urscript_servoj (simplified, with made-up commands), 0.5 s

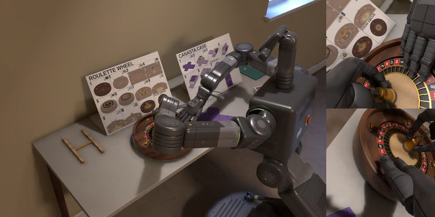R joints 93 25 -94 115 -108 61 -154, 387 28 818, -6 -16 -99, 38 91 -17, 30, tips 55 104 74, 27 143 96, 4 154 102, -18 146 97, -40 123 85. L joints 124 57 -127 121 -104 38 -148, 465 182 859, 0 1 -100, -78 62 1, 21, tips 15 -26 125, 24 -61 126, 6 -63 126, -10 -43 56, -22 -42 50. Torso joints 203. Base. Camera -211 1104 1824, 48 -64 -60, -80 -60 1
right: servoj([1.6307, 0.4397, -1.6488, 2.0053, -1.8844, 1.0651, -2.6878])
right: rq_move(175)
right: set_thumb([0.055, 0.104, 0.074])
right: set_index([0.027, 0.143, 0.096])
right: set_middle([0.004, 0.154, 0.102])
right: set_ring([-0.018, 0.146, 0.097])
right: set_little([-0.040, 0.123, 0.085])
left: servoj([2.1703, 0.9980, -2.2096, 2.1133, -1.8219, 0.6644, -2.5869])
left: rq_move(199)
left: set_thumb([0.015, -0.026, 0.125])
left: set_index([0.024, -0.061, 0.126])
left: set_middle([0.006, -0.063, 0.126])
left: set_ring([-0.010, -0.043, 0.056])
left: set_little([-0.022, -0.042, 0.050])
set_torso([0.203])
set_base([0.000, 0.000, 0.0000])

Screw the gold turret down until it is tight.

right: servoj([1.6370, 0.4363, -1.6498, 2.0028, -1.8775, 1.0693, -2.6867])
right: set_thumb([0.056, 0.104, 0.074])
right: set_index([0.027, 0.143, 0.097])
right: set_middle([0.004, 0.155, 0.101])
right: set_ring([-0.018, 0.144, 0.098])
left: servoj([2.0890, 0.9884, -2.0958, 2.1907, -2.0815, 0.8867, -2.1025])
left: rq_move(174)
left: set_thumb([0.016, -0.021, 0.125])
left: set_index([0.024, -0.067, 0.126])
left: set_middle([0.007, -0.069, 0.126])
left: set_ring([-0.011, -0.042, 0.056])
left: set_little([-0.021, -0.041, 0.051])
set_torso([0.202])
set_base([0.000, 0.000, -0.0002])
